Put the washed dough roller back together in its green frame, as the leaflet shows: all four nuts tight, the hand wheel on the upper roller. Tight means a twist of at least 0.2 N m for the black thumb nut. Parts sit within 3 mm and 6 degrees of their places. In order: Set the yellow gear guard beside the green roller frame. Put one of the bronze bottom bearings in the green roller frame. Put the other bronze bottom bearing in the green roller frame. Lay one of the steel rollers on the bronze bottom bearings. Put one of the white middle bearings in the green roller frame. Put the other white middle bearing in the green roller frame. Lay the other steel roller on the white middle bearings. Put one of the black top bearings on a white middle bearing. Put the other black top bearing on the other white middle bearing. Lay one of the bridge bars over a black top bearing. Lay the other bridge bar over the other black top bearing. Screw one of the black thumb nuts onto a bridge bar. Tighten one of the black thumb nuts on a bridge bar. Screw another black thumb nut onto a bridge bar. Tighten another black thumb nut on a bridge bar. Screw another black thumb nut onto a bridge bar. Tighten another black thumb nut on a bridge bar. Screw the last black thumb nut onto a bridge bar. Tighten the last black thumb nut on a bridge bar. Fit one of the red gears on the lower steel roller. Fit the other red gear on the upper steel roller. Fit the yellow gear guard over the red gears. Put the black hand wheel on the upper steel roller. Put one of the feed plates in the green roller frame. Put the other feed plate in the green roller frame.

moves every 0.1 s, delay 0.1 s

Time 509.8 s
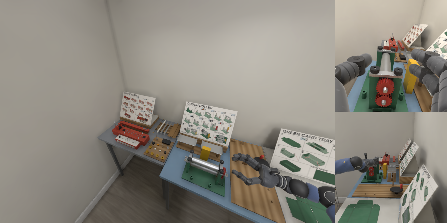C534 R598648340411499546546484587069t500454676i515545678m485545678e650660190

R492482508532508494500
R493487509532507494500
R493490509533506494500
R493492508533506495500
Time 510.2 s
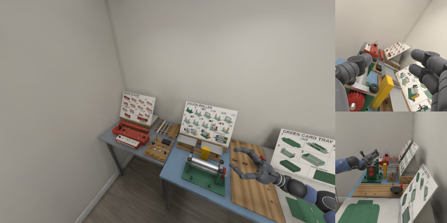C534 R595642343415487552550446568069t500454676i515545678m485545678e645664189

R493493509533505496500
R492494509532504496500
R493495510532504496500
R493496509533503496500
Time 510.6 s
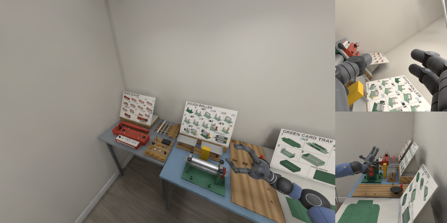C534 R593638347417468546549418530069t500454676i515545678m485545678e642668194

R493496510533502496500
R493497510532501495500
R493497510531501495500e524478544
R494497509529500496500e520478547
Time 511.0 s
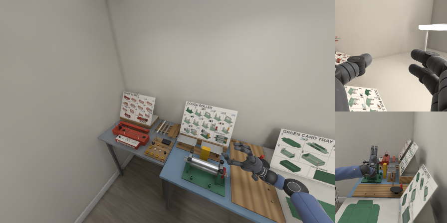C534 R590637351416452527543412480069t500454676i515545678m485545678e650662212

R494497508526499496500e519476549
R494497507522499496500e521472545
R495497506519499496500e522467542
R495497505518499496500e523462541
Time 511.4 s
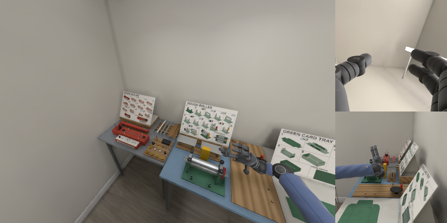C534 R588636354414449510541422452069t500454676i515545678m485545678e655655226

R495497505517499496500
R496498505516499497500
R496498504516499497500
R496497504516499496500
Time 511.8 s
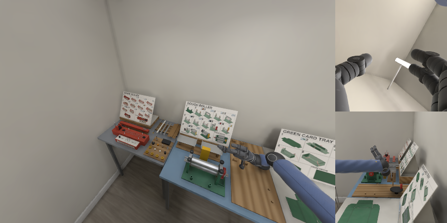C534 R587636356413452495538438432069t500454676i515545678m485545678e666635245

R496497504515499496500
R495497504515498496500
R495498504515498496500
R496497505515498496500
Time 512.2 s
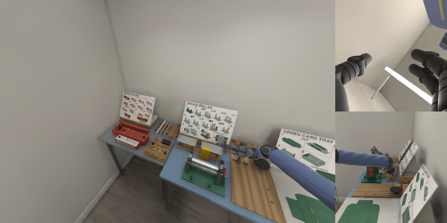C534 R586636358411457485537451421069t500454676i515545678m485545678e671621255

R495497504514497496500
R495497504515496494500
R495497505515496493500
R496496506515496492500e497446536
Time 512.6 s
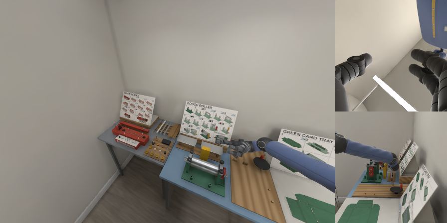C534 R585636360410469471539470413069t500454676i515545678m485545678e673597270

R495497505515495491500e495446534
R495496505516495490500e493443533
R494497505517494490500e490443533
R494496506517494489500e487442531
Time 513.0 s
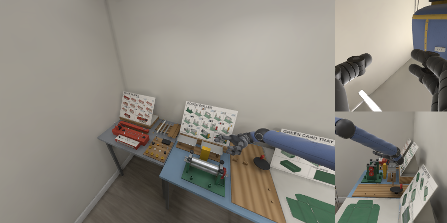C534 R583635362409488460542486410069t500454676i515545678m485545678e671574283

R493496506518494488500
R493497506519494487500
R494497507521493486500
R493497507521493485500
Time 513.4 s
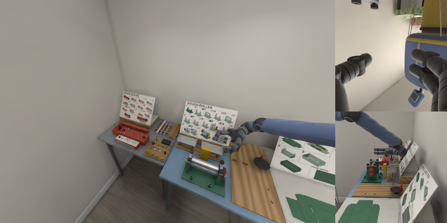C534 R581635364413511453548501412069t500454676i515545678m485545678e666554291

R492496507522493484500e469431522
R492497506523492483500e467433518
R492497507525492481500e466434512
R491498508526492479500e471441505
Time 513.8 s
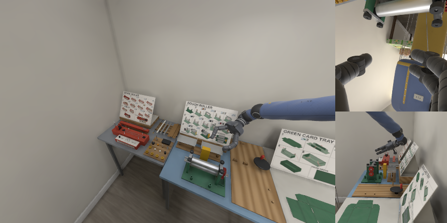C534 R579636367424545453559517421069t500454676i515545678m485545678e655525299

R491499507526492479500e480454498
R491500506526492478500e489466493
R491502506526493478500e497478490
R490503506526493478500e503489490
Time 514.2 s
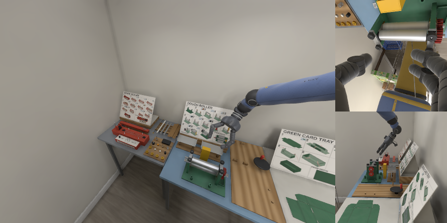C534 R577637371447579470573525437069t500454676i515545678m485545678e647505298

R489504505525494478500e507501493
R489506506525496477500e500499499
R489509506525497477500
R488513506525497477500
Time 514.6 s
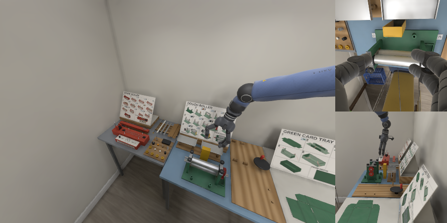C534 R575640374477597500586520453069t500454676i515545678m485545678e648501294

R487516505525498477500
R488525504524500478500e467510536
R490534504523501480500e472537544
R493537502517502486500e487553538
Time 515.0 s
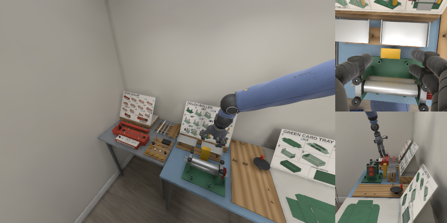C534 R572649379512592538592504461069t500454676i515545678m485545678e634503309

R495531500509501494500e501553523
R497520498503501498500e507537510
Re504519504
hold
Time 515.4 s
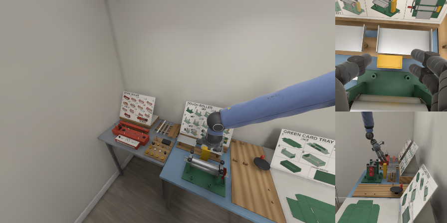C534 R571660379520585548592500461069t500454676i515545678m485545678e634516314

R496499500
hold
R499506501
R499515501501500500500
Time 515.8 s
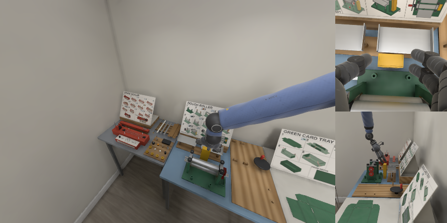C534 R571661379521585548592500461069t500454676i515545678m485545678e634517316

R498523501e509532504
R498528501e514545503
R499529500e512541502
R499528500e505530503
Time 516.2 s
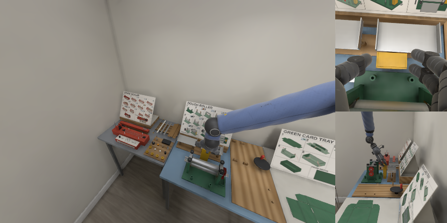C534 R571672380521585549592500461069t500454676i515545678m485545678e637533318

R498523499
R497516499
R498509499
hold
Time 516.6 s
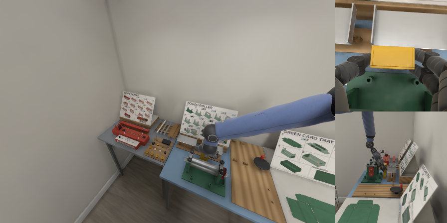C534 R571681380521585549592500461069t500454676i515545678m485545678e636539319

R499499499
hold
Rt500501500i500499500m500499500
Rt500505500i500495500m500495500
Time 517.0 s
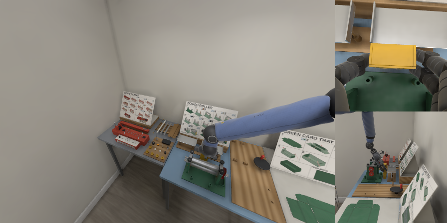C534 R571682380521585549592500461069t500454676i515545678m485545678e636540319

hold
Rt500505500i500495500m500495500
Rt500505500i500495500m500495500
Rt500505500i500495500m500495500
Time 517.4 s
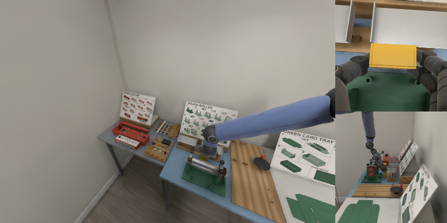C534 R571682380521585549592500461059t500459676i515540678m485540678e636540319

Rt500504500i500495500m500495500
Rt500504499i500497499m500497499
Rt500513497i500491498m500490498
Rt500522494i500485496m500484496
Rt500523494i500483496m500483496
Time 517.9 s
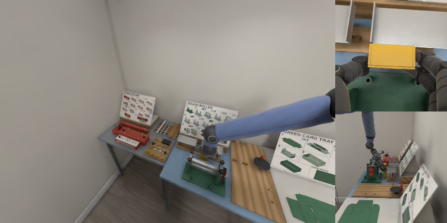C534 R571682380521585549592500461052t500462676i515537678m485538678e636540319

Rt500523494i500482496m500482496
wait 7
R498493500
R498485500
R499479499
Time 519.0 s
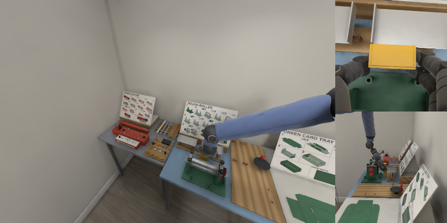C534 R570680380521585549592500461052t500463676i515537678m485538678e636539319

R499477499
R499484499
R499492500
hold
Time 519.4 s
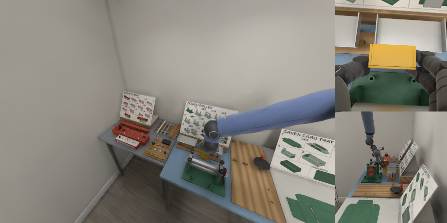C534 R571673380521585549592500461052t500463676i515537678m485538678e637534318

hold
R498496499
R498485499
R499472499e503480493
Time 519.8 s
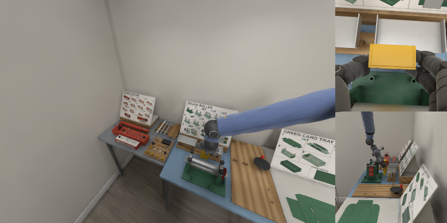C534 R570672380521585549592500461052t500463676i515537678m485538678e637533317

R499460499e504470489
R499452499501502501500e507468485
R501450496504509506500e510470481
R503453493507517510500
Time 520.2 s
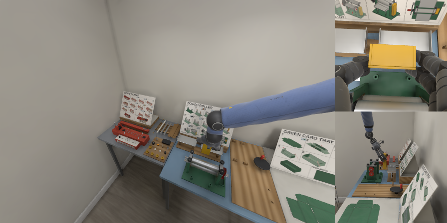C534 R571654380520584550591503458052t500463676i515537678m485538678e638521313

R505464491509522513500
R505474490510525514500
R505482490511527514500
R504486490512528513500e496494501
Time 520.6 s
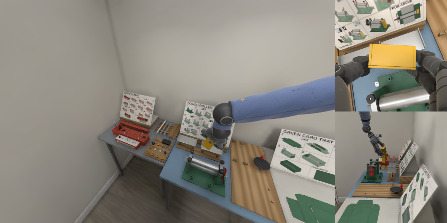C534 R574639376522580555565531430052t500463676i515537678m485538678e643512306

R504489490511528512500e490493506
R503491489511528512500e480482509
R504492489511528512500e471474511
R504493490511528512500e464468511
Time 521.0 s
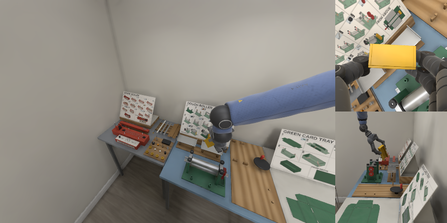C534 R576636372529576558530551419052t500463676i515537678m485538678e638508308

R504494490510529511500e461471513
R504494489509529511500e458471511
R505495490509529511500e459473509
R505496490510529511500e467481508
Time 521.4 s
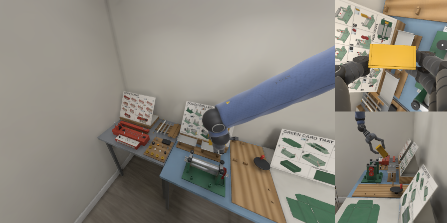C534 R580633367540573555480566427052t500463676i515537678m485538678e617491313

R505496490509529511500e466480506
R504497490509529511500e473484504
R504497490509530511500e487493503
R505497491508530512500e504504500
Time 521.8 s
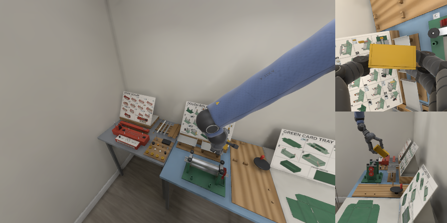C534 R582633363549573548446568450052t500463676i515537678m485538678e607485315

R505497492508530512500e516511500
R505499490507529511500
R505499491506529511500
R504498491505529512500
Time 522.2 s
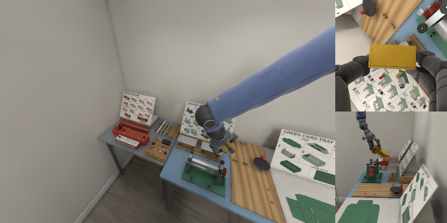C534 R585633359553578534420559488052t500463676i515537678m485538678e610488315

R505498491503529513500
R506498492502530514500e533506483
R507498491501529514500
R506498491501528514500
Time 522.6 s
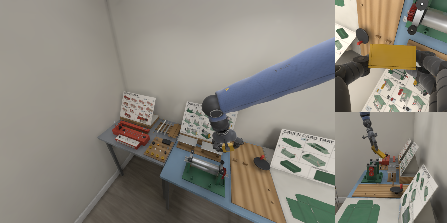C534 R588633355547587515414542529052t500463676i515537678m485538678e621489310

R506499491502529515500
R507501491502529515500e545516473
R507501491501529515500e546518471
R507501491501528515500e547521468
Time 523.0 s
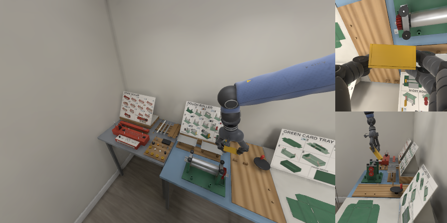C534 R591633350527596499430520569052t500463676i515537678m485538678e643496297

R507502490501528516500e549524463
R507503489501528516500e549527459
R508504490502528517500e548530455
R508506490502528517500e548534451
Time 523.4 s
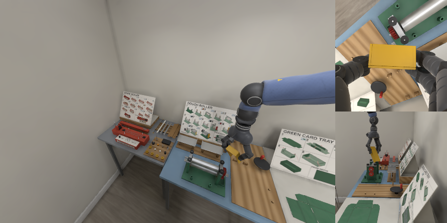C534 R594635346506600495457507590052t500463676i515537678m485538678e658503285

R507507489502528518500e547539447
R507509489502527518500e544539443
R508512488502527518500
R507515488502526518500
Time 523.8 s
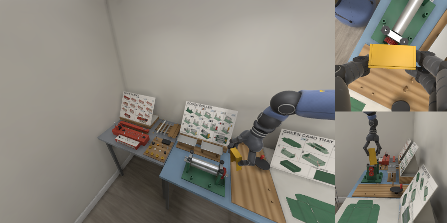C534 R597639342479598501496499600052t500463676i515537678m485538678e677518264

R507522488503527519500
R506528489503525518500
R505536491503519514500e518545452
R502542494503511509500e510535472
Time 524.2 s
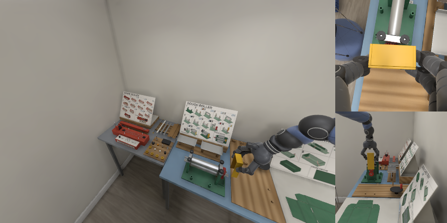C534 R599650339457589515534500594052t500463676i515537678m485538678e690538239

R499544497502505505500e504529490
R498542499e501525501
R498535500e500519505
R498525499
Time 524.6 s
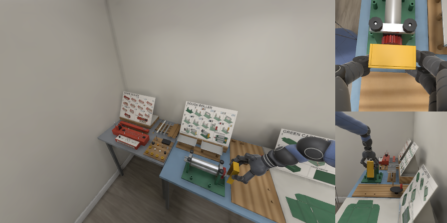C534 R600669338453586520540501591052t500463676i515537678m485538678e692550234

R499514498
hold
hold
hold
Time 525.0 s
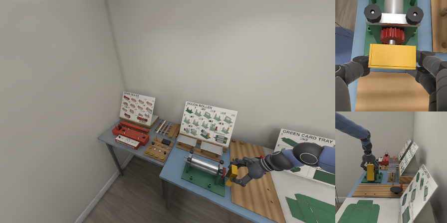C534 R600674338453586520540501592052t500463676i515537678m485538678e692554235

hold
hold
R494500501
R489502503
R486502505
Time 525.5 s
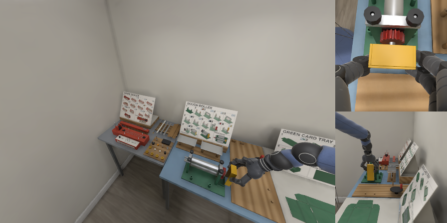C534 R599674338453586520540501592052t500463676i515537678m485538678e692554236

R485500506
R485499506500500500500
R486499505e498499511
R492499502
